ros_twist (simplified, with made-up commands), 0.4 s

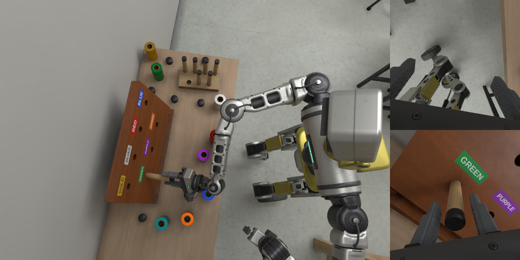R 624 10 157, 91 -27 -31, 9 -60 79, 42. L 300 280 182, 0 0 -100, 73 -68 0, 110. Base. Camera 512 81 1228, -3 -23 -97, -99 13 0

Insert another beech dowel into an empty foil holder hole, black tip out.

right_twist: {linear: {x: -0.008, y: 0.001, z: 0.004}, angular: {x: 0.00, y: 0.00, z: 0.00}}
right_gripper: {position: 0.042}
left_twist: {linear: {x: 0.000, y: 0.000, z: 0.000}, angular: {x: 0.00, y: 0.00, z: 0.00}}
left_gripper: {position: 0.110}
cmd_vel: {linear: {x: 0.000, y: 0.000}, angular: {z: 0.000}}
